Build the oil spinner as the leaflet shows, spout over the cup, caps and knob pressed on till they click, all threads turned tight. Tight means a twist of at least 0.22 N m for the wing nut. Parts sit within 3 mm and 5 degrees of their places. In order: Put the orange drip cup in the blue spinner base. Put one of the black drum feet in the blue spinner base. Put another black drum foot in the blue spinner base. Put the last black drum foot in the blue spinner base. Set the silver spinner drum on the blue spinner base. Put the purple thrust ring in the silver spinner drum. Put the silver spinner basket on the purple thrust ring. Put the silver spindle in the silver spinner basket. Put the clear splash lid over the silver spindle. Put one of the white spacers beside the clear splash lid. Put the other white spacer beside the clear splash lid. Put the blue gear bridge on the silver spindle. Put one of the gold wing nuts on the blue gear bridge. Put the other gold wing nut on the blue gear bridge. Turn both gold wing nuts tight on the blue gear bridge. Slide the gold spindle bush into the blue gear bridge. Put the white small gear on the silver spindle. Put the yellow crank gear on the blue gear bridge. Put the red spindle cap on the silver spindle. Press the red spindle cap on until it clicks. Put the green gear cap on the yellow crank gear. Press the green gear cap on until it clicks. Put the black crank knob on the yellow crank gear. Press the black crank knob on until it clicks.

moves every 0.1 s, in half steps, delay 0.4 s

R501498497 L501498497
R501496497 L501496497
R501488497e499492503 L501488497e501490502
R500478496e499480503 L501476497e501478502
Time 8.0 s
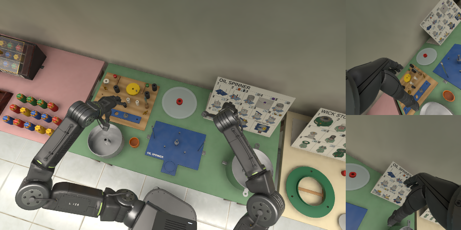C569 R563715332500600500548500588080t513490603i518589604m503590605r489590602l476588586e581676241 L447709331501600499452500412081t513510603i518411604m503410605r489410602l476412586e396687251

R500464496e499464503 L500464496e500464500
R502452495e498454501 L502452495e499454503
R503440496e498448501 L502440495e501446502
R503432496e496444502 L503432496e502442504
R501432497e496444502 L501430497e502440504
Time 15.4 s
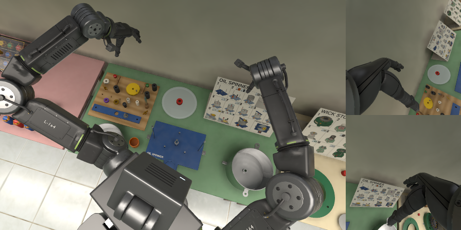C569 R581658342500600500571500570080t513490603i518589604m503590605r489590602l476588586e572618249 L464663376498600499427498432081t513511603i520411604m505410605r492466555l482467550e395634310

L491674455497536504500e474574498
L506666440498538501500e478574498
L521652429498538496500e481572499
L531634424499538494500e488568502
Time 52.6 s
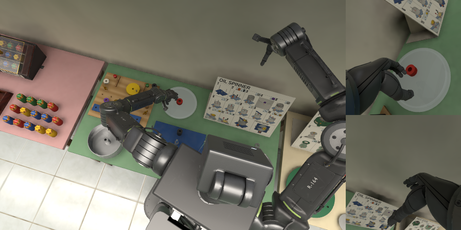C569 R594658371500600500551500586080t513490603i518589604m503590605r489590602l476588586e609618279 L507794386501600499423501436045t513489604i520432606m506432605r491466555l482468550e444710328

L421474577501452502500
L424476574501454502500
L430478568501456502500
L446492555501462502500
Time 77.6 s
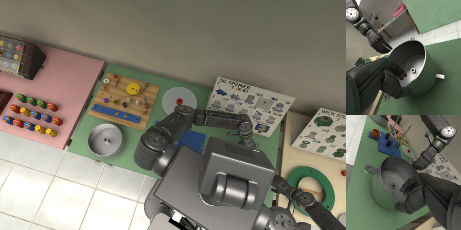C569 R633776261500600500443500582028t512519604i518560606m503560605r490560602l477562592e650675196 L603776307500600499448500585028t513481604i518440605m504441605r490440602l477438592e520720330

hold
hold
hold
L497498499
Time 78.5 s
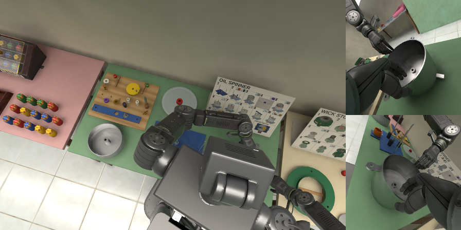C569 R633777261500600500443500582028t512519604i518560606m503560605r490560602l477562592e651675197 L603777307500600500448500585028t513481604i518440605m504441605r490440602l477438592e520720330

hold
hold
R496518497t500505500i500494500m500495500r500495500l500495500 L496520497t500494500i500505500m500505500r500505500l500505500
R495538498 L495538498500502500500
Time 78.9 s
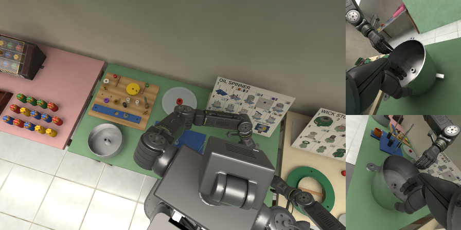C569 R633776261500600500443500582028t512519604i518560606m503560605r490560602l477562592e651675197 L603777307500600500448500585028t513481604i518440605m504441605r490440602l477438592e520720330

R495546498i500494500m500494500r500495500l500495500 L495546498i500505500m500506500r500505500l500505500
R496538500t500504500i500494500m500494500r500494500l500495500 L496538497t500496500i500505500m500506500r500505500l500505500
R497524499t500503500i500494500m500494500r500495500l500495500 L496524497t500496500i500505500m500506500r500505500l500505500
Rt500503500i500494500m500494500r500494500l500495500 Lt500496500i500505500m500506500r500505500l500505500
Rt500504500i500493499m500494499r500494500l500495500 Lt500496500i500505500m500506500r500506500l500505500
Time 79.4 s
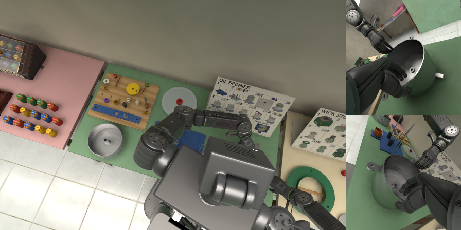C569 R632779261500600500442500582021t512522604i518556606m503556606r490556602l477559592e651676199 L602779307500600500448500585021t513477604i518444605m504444606r490443602l477442592e520721329

Rt500504500i500493500m500494500r500494500l500495500 Lt500496500i500505500m500506500r500505500l500505500
Rt500504500i500497500m500495500r500500499l501500500 Lt500496500i500505500m500506500r500506500l501500500
Rt500504500i500500499m500499500l501501500 Lt500495500i500506500m500501499r500500499l501499500
Rt500505500r500501499 Lt500495500
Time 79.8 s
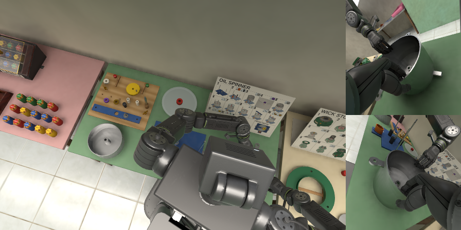C569 R632784261500600500443500582010t513526604i518549606m503549606r490550602l477553592e652679202 L602784307500600499449500586010t513473604i518449605m504451606r490449602l477447592e521722327

Rt500505500i500500499 Lt500495500i500501499
Rt500505500m500500499 Lt502484493i499511495m500508497r500503499l500501500
Rt500504499i500497499m500497499 Lt504469481i498521489m501513494r501505498l500502499
R497490499t503521489i499487494m501492496r501497499l500499500 L496490502t507460468i497528483m501517491r501507497l500503499
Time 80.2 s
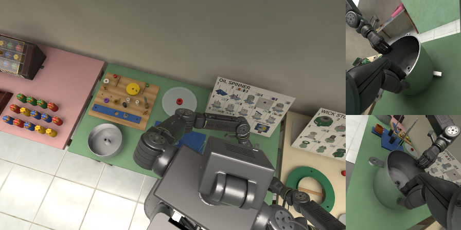C569 R632784261500600500442500582002t513531604i518546606m503546606r489549602l477552592e652679202 L602784306500600500449500586000t513468605i518455606m504455606r489452603l477449592e521722327

R497474499t506535476i498478489m501487493r501494498l500498499e493490479 L496474502i497526484
R497452499t507539470i498475486m501485492r501493497l500497499 L496452502t507460469i497527483
R498430496t507537471m500485492l500497499 L497430499i497527484r500505498
R496422497i498475486 L497424499
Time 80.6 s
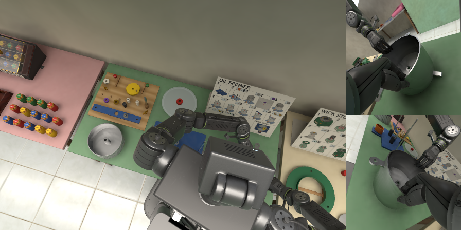C569 R632784261500600500442500582000t513535604i518547605m503547606r489550602l477552592e652679202 L602784306500600500449500586000t513465604i518456606m506456606r490453602l477450591e521722327

R498428496 L495430498
R497448499500500500500 L496448500
R499468498 L496468500500498500500
hold
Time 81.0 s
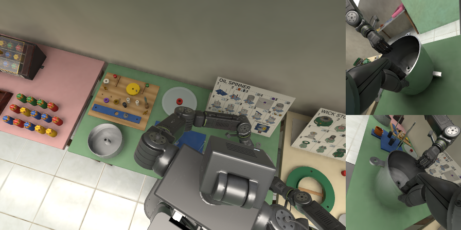C569 R632777261500600500442500582000t513538603i517546605m504545605r490549602l477551591e650675196 L602777307500600500449500586000t513464604i518456606m504456605r490453601l477450591e520720330

hold
R497496499
hold
Rt506536472i498475485m500485491
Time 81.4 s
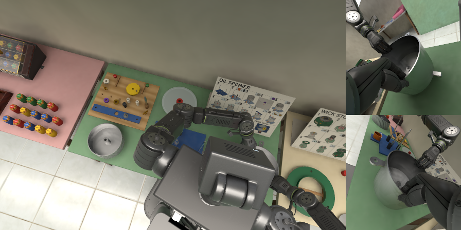C569 R632770261500600500442500581000t514538603i518546605m505545605r490549602l478551591e648673192 L602770306500600500449500586000t513464604i518456606m504456606r489453601l477450591e519719332

hold
B499499506
B498496516
B497493528
B495490539
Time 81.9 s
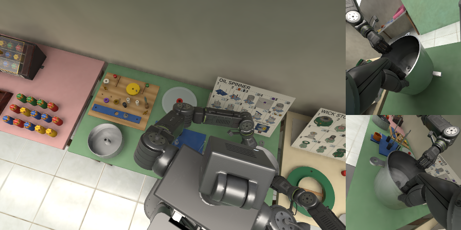C569 R632769261500600500442500581000t513537603i518546605m503545605r490548602l477551591e648673191 L602769306500600500449500586000t513464604i518456606m504456606r489453601l477450591e519718332

B494488549
L497496499 B493485558
B493483566
B492482572
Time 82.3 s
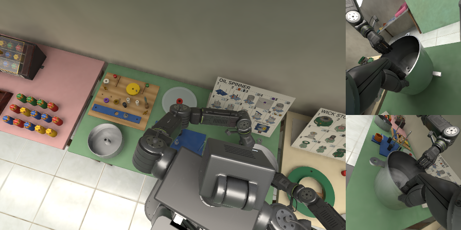C569 R632769266500600500436500577000t513537603i518545605m502545605r490548602l477551591e653673198 L599770310500600500443501582000t513464604i518456606m504456606r489453601l477450591e514718329

B492481577
B491480580
B491479581
B491480580
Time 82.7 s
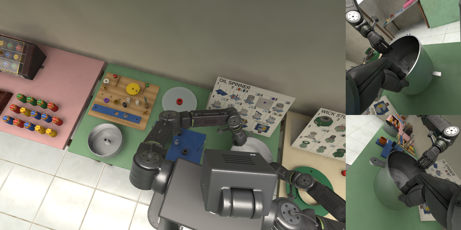C569 R630769280500600500423500563000t513537603i518545605m502545605r490548602l477551591e663673217 L589769316500600500428500570000t513464604i518456606m504456606r489453601l477450591e502718319

Rt506536473l501498500 Lt507461470i497528483r501504499l501502500 B492480578
L497496499 B492481574
B492483569
B493485561
